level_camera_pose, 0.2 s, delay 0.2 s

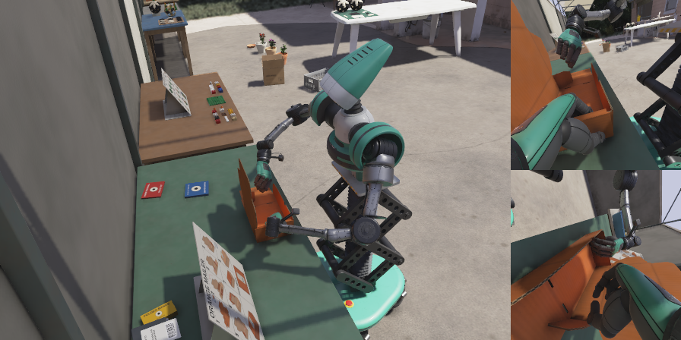R -73 1033 1476, -50 82 -29, 40 -8 -91, 1, tips 16 31 107, 20 49 107, 6 45 63, -10 43 56, -22 42 51. L 38 1088 1270, 39 87 28, 34 15 -93, 4, tips 15 -32 125, 20 -50 125, 5 -52 124, -12 -53 122, -28 -62 109. Base. Camera 1122, -4 53 85, 100 8 0
R482758619450582471540492409001t500500500i500500500m500500500r500500500l500500500 L510772568539587528534515407004t500500500i500500500m500500500r500500500l500500500 B500500500

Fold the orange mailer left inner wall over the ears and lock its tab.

R496752608469587462514464408028t498482505i497526501m500498509r500498505l501498506 L511775567548582530535513407000t505460480i500520490m500510495r501505498l501500500
